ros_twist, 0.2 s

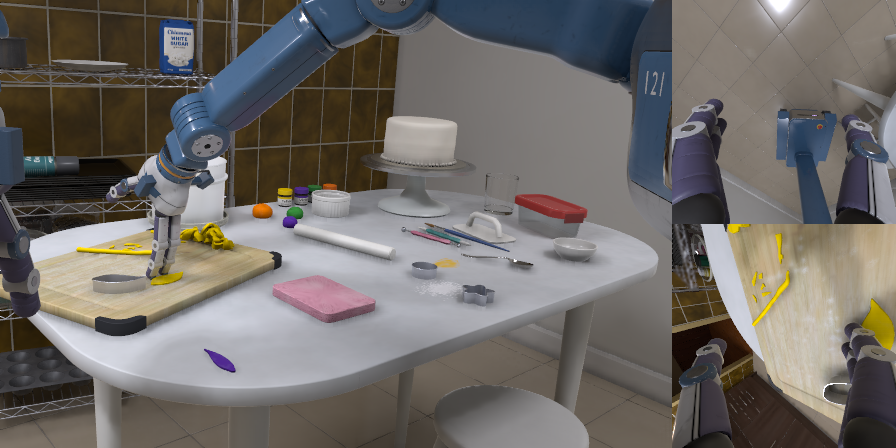R 782 -411 829, 52 -36 -77, -64 44 -64, 126, tips 0 -75 146, 12 74 147, -12 74 146. L 658 225 942, 0 0 -100, 0 -100 0, 126, tips 0 75 145, 12 -74 147, -12 -74 147. Camera 413 596 1131, 6 -97 -25, -100 -7 6

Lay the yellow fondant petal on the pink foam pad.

right_twist: {linear: {x: -0.062, y: 0.007, z: -0.019}, angular: {x: 0.18, y: 0.22, z: 0.02}}
right_gripper: {position: 0.126}
right_thumb: {thumb_x: 0.000, thumb_y: 0.000, thumb_z: 0.000}
right_index: {index_x: 0.000, index_y: 0.000, index_z: 0.000}
right_middle: {middle_x: 0.000, middle_y: 0.000, middle_z: 0.000}
left_twist: {linear: {x: 0.000, y: 0.000, z: 0.000}, angular: {x: 0.00, y: 0.00, z: 0.00}}
left_gripper: {position: 0.126}
left_thumb: {thumb_x: 0.000, thumb_y: 0.000, thumb_z: 0.000}
left_index: {index_x: 0.000, index_y: 0.000, index_z: 0.000}
left_middle: {middle_x: 0.000, middle_y: 0.000, middle_z: 0.000}
